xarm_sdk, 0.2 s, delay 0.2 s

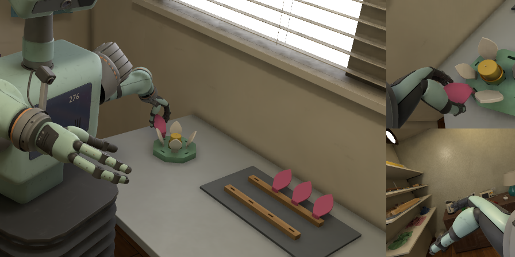R 440 -253 534, 67 64 -38, 73 -66 17, 81, tips 13 -10 103, 18 89 104, 3 90 105. L -71 639 82, -3 -1 -100, -17 -99 1, 49, tips 13 -8 105, 18 -72 105, 4 -67 105. Base. Camera 852 -786 937, -43 78 -46, 85 52 9
right.set_servo_cartesian([440.1, -253.5, 534.3, 155.1, -65.6, 71.0])
right.set_gripper_position(850)
right.move_thumb(12.6, -10.3, 103.3)
right.move_index(17.8, 89.0, 104.3)
right.move_middle(3.4, 89.6, 105.3)
left.set_servo_cartesian([-71.0, 638.9, 82.5, 179.1, 1.5, -9.9])
left.set_gripper_position(522)
left.move_thumb(12.9, -7.7, 104.8)
left.move_index(18.0, -72.0, 105.3)
left.move_middle(3.7, -67.4, 104.8)
base.move(0.0, 0.0, 0.0)

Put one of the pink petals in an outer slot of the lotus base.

right.set_servo_cartesian([440.3, -253.4, 534.3, 155.3, -65.5, 70.8])
left.set_servo_cartesian([-70.9, 638.7, 74.4, 179.4, 1.2, -10.0])
left.set_gripper_position(364)
left.move_thumb(13.5, -12.6, 104.8)
left.move_index(17.8, -68.0, 105.3)
left.move_middle(3.7, -66.9, 104.7)
